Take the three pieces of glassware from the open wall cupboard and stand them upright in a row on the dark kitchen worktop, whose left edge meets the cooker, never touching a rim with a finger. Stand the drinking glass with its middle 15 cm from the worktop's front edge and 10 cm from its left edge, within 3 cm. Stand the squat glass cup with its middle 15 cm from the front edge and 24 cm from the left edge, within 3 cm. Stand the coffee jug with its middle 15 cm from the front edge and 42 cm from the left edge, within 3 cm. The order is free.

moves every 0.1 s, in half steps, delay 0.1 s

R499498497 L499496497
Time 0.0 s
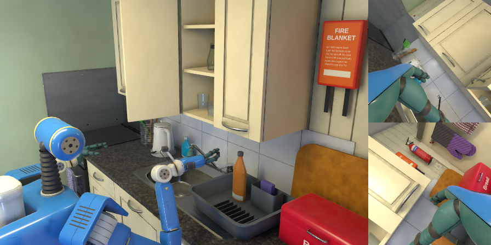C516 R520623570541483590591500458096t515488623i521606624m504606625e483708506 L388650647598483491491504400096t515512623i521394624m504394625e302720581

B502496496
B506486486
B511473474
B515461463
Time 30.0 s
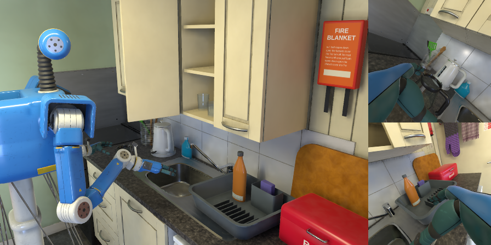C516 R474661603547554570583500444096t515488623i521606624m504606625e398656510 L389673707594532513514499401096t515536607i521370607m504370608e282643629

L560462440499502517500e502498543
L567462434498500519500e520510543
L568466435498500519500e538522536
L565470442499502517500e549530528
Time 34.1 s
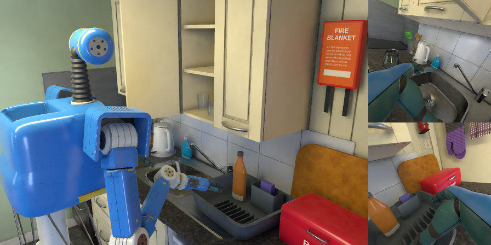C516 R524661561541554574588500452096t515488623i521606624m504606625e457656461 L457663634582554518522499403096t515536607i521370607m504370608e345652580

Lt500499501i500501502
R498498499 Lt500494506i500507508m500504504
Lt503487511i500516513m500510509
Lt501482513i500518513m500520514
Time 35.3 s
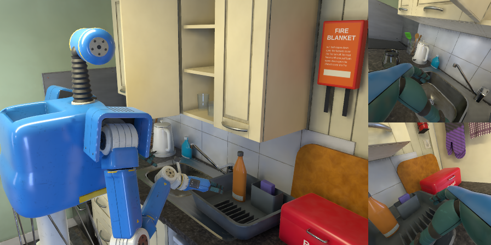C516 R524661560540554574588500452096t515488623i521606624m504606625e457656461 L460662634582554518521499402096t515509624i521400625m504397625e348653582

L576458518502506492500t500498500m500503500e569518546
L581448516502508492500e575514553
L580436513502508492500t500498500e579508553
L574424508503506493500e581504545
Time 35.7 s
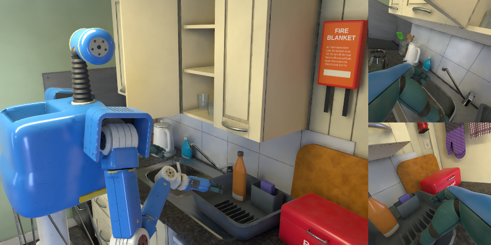C516 R524661561540554574588500452096t515488623i521606624m504606625e457656461 L476652638586549514517499401091t516506624i521400625m504400625e364656592

L565414502503506493500e581500543
L555408497503504493500e577496539
L547400494505504494500e578492537
L539400492505502494500e578488532
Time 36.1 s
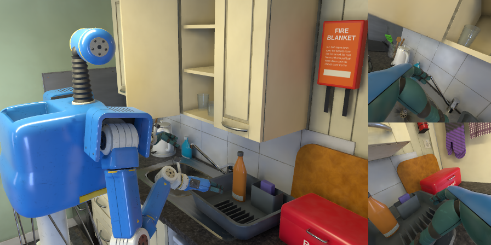C516 R524661561540554574588500452096t515488623i521606624m504606625e457656461 L491634639589544512513501401090t515506624i521400625m504401625e381655601

L533398491505502494500e578484531
L529396490505502494500e578478531
L526402492503500495500e577474530
L529408498502500492500e573470528
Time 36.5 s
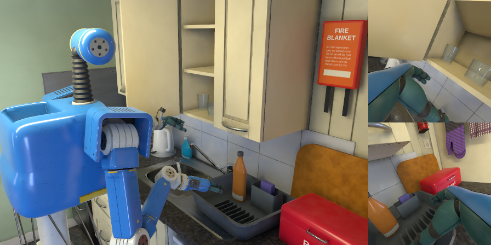C516 R524661560540554574588500452096t515488623i521606624m504606625e457656461 L499610637591539512512504401090t515506624i521400625m504401625e398651607

L537416506502502492500
L542438518500504491500
L547464527498504490500
L544486529495504491500
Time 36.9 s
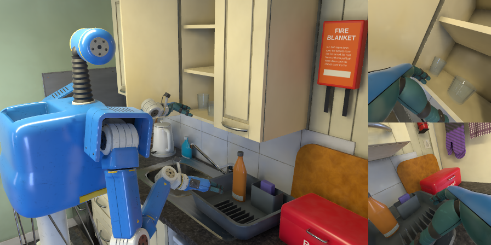C516 R524661560540554574588500452096t515488623i521606624m504606625e456656461 L509597641594534510510503401090t515506624i521400625m504401625e411644611

L532498526496502494500
R496496498 L516500517498502495500e503494508
L505498504
hold
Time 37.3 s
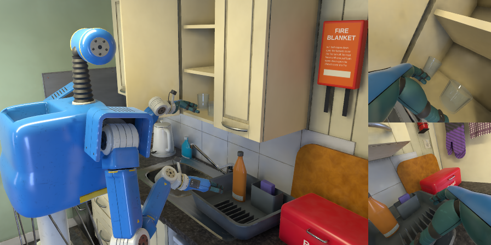C516 R524661560540554574588500452096t515488623i521606624m504606625e456656461 L514597645595531508508500400090t515506624i521400625m504401625e412643613

hold
hold
hold
L519498502499504502500
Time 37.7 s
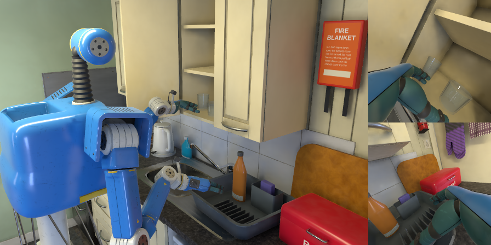C516 R524661560540554574588500452096t515488623i521606624m504606625e456656461 L514597645595531507508500400090t515506624i521400625m504401625e412643613

L541498506499508506500
L553500510499508506500
L557506509500506504500
L557506507499504502500
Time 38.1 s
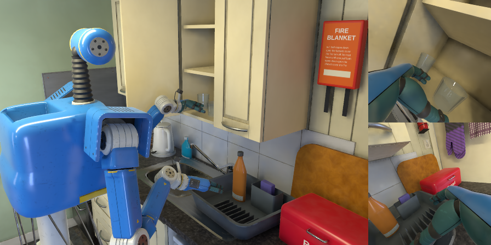C516 R524661560540554574588500452096t515488623i521606624m504606625e456656461 L525598647594534503503500400090t515506624i521400625m504401625e419639614

L549502503500504500500e529478505
L539500501e521480508
L527500499e514482513
L513496500e507486512
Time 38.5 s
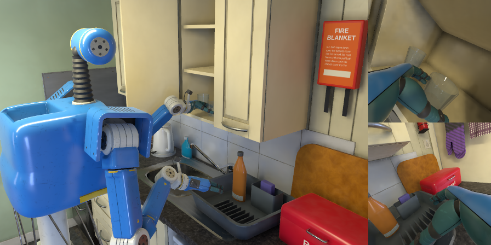C516 R524661560540554574588500452096t515488623i521606624m504606625e456656460 L534599647594534501501500400090t515506624i521400625m504401625e424634616

hold
hold
Lt500495500i500506500m500505500
hold
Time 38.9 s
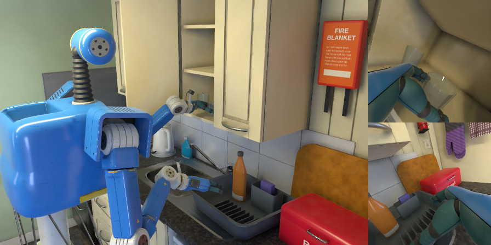C516 R524661560540554574588500452096t515488623i521606624m504606625e456656460 L535599647594534501501500400088t515504624i521402625m504402625e424634617

Lt500495500i500506500m500505500
Lt500495500i500506500m500505500
Lt500495500i500506500m500505500
Lt500495500i500506500m500505500
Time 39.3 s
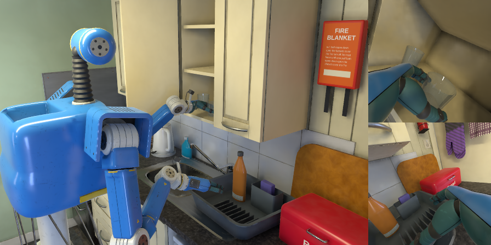C516 R524661560540554574588500452096t515488623i521606624m504606625e456656460 L535599647594534501501500400073t516497624i521410625m504409625e424634617

Lt500495500i500501500m500505500
Lt500495500m500505500
Lt500495500m500505500
Lt499500500i500501500m500500501
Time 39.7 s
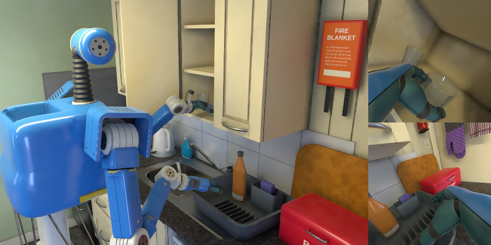C516 R524661560540554574588500452096t515488623i521606624m504606625e456656460 L535599647594534501501500400066t515494624i521412625m504413626e424634617

Lt500494500i500506500m500502500
Lt501486499i500511500m500505499
Lt501481499i500513500m500507499
hold
Lt501480498i499513499m500508499
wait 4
L496496498
hold
hold
L495484497
L491474496
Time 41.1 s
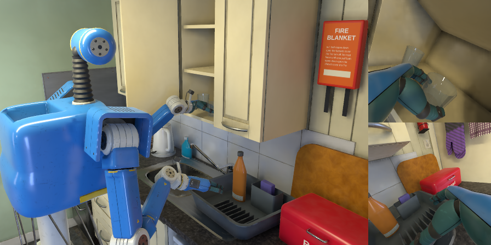C516 R524661560540554574588500452096t515488623i521606624m504606625e456656460 L535599647594535501501500400063t515492624i521414625m504415625e424633617

L477472487500498500500
L463478476500494500500
L443484462500490500500
R497494501t500505501i500495501m500495500 L427490452500488500500e477528483
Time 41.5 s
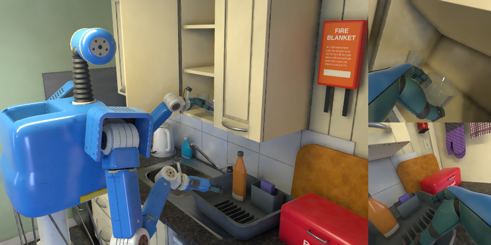C516 R524661560540554574588500452096t515488623i521606624m504606625e456656460 L529594644594535504504500400063t515492624i521414625m504415625e423635615

R501486516501492498500 L420496449500486500500e468524494
R505476536504486497500t500505501i500493501m500495500 L418500448500486500500e468524494
R501458554504484495500t500504500i500496500m500495500 L416510449500486500500e466530484
R493444565506484496500t500506501i500497500m500499500 L418526453500486500500e458538476
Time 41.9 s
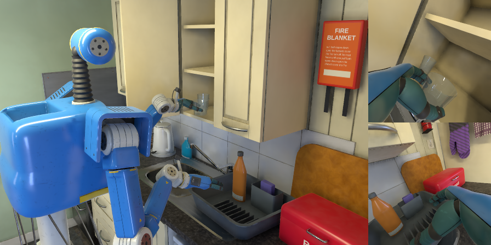C516 R525657566536552577591499458091t515493624i521598626m504601625e462657464 L512594633593534513514500401063t515492624i521414625m504415625e416642612

R482434571506488496500t500516502i500492501m500495500 L436556472500490500500e437542475
R474426569506492496500t500501500i500501500m500498500 L452586493500494500500e416544476
R467424569505494498500t500496499i500502500 L465602508500496500500e405540477
R465422570505494498500e537496582 L470606512e406532478
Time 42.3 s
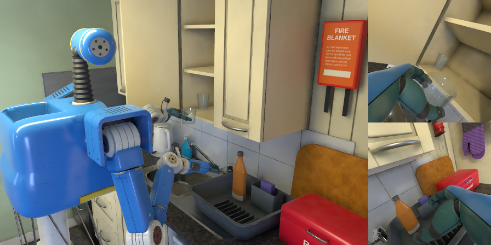C516 R520641583531548582594499466082t515500625i521596626m504597625e467658480 L500612629592534520521500402063t515492624i521414625m504415625e399651607

R464424567505496498500e568480576 L470604512e408522479
R467424566505498498500t500499500e589466578 L467602509e410516480
R470424563505498498500e581460585 L463600504e411512478
R470424563505498498500e567454592 L453596500e413508474
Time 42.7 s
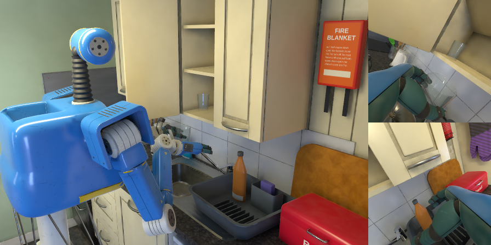C516 R514627596530544585595499468086t515496624i521597626m504597625e483652497 L494632632592534520521500402063t515492624i521414625m504415625e379655602

R469424565505498498500e542456593 L445588494e414502472
R472424569504496500500e517458594 L438580491e416496471
R473426571503494499500e502458594 L437568488e423494470
R478426574503494499500e500454589 L441554483e434492471
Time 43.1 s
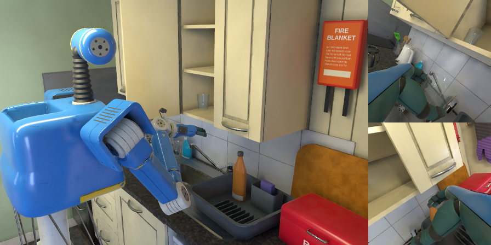C516 R508611611528541587595499469086t515496625i521597626m504597625e489643518 L482651631592534520521500402063t515492624i521414625m504415625e361654595

R488432576502492501500e502450580 L452538484e451492477
R498436579500488500500e519438571 L465526486e464492483
R510442582500484500500e549420556 L482512491e482496491
R523450582497480501500e568406539 Le496498498
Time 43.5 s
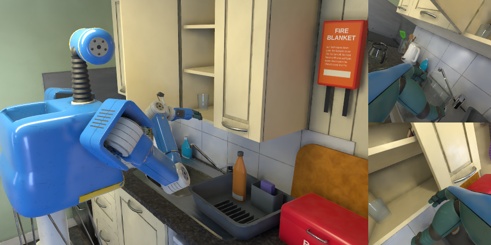C516 R505597630522541588597499477086t515496625i521597626m504597625e493629534 L473659628592534520521500402063t515492624i521414625m504415625e352653591

R542464580495476502500e575402520 L502496496
R556476578495472502500e577400505
R569490570493470501500e564416495
R572502558493468501500e540442495
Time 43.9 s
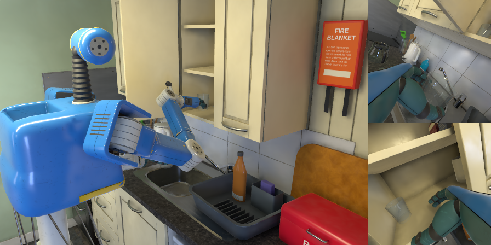C516 R516591650503546589600499497086t515496625i521597626m504597625e508609537 L473659628592534520521500402063t515492624i521414625m504415625e352653591

R565508546493472501500
R557512534493476501500
R544512523496482500500
R535508514498486499500
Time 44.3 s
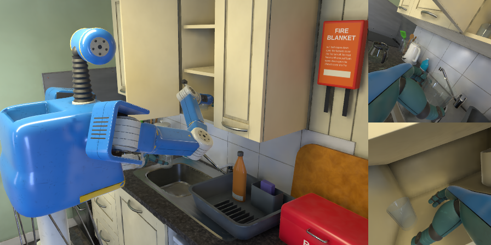C516 R526594659488551585599500514086t515496625i521597626m504597625e511602537 L473659628592534520521500402063t515492624i521414625m504415625e352652591

R520506505
hold
R501498494
hold
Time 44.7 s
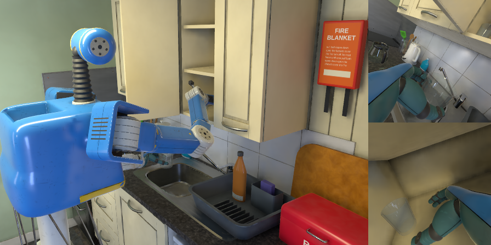C516 R529595661484551585598500518086t515496625i521597626m504597625e511601537 L473659628592534520521500402063t515492624i521414625m504415625e352652591

hold
hold
L502498496
R497498496
hold
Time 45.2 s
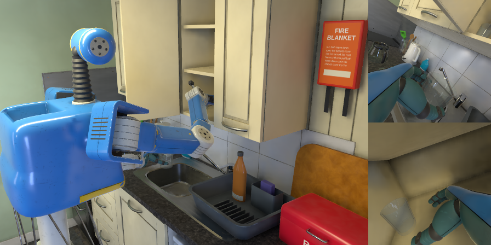C516 R529595660485551585598500518086t515496625i521597626m504597625e511601537 L473659628592534520521500402063t515492624i521414625m504415625e352652591

hold
hold
R496500514500494500500
R493502534500488500500
R489502550500488500500
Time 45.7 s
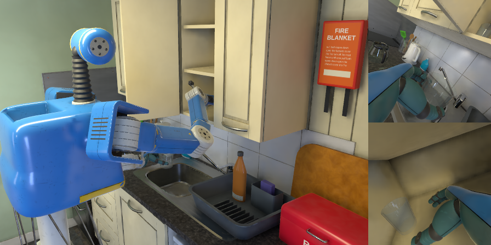C516 R529596663482551584598500521086t515496625i521597626m504597625e510600539 L473659628592534520521500402063t515492624i521414625m504415625e352652591

R490502555500488500500 Lt503480498
R487500551500490500500
R487498547501494498500
R487498536
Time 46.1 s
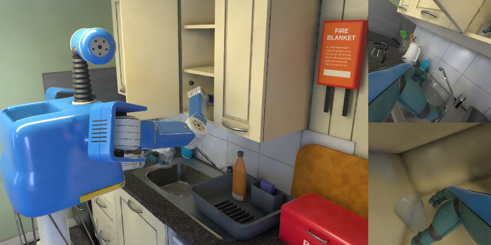C516 R526597675475552582596501529086t515496625i521597626m504597625e503593548 L473659628592534520521500402062t516492624i521414625m504415625e352652591

R489496524
R496496509500500500500
hold
R501496494 Lt500480498
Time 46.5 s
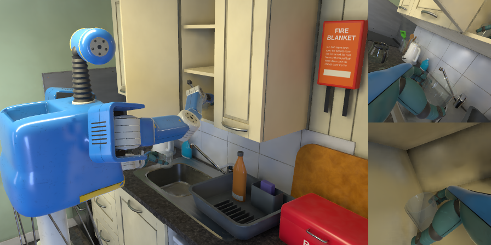C516 R525597680475552582596500529086t515496625i521597626m504597625e499590552 L473659628592534520521500402062t516492624i521414625m504415625e352652591

Rt500504500i500497500m500495500
hold
Rt500504500i500497500m500495500
Rt500504500i500497500m500495500
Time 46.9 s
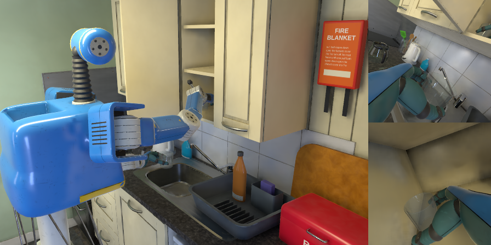C516 R525597680475552582596500529079t515500625i521594626m504593625e499590552 L473659628592534520521500402062t515492624i521414625m504415625e352653591

Rt500504500i500497500m500495500
Rt500504500i500497500m500495500
Rt500504500i500497500m500495500
Rt500504500i500497500m500495500
